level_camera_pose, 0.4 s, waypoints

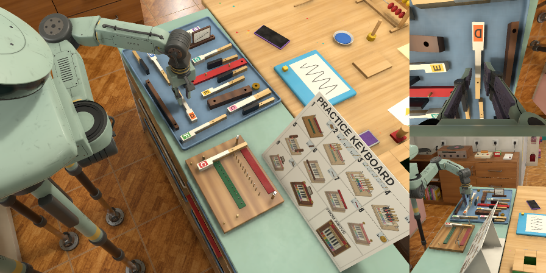R -79 956 736, 0 100 0, -89 0 -45, 25. Base. Camera 1012, 0 86 51, 100 0 0
R480739434500600500411500455025 B500500500

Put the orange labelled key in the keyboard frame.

R480744434 B499500500
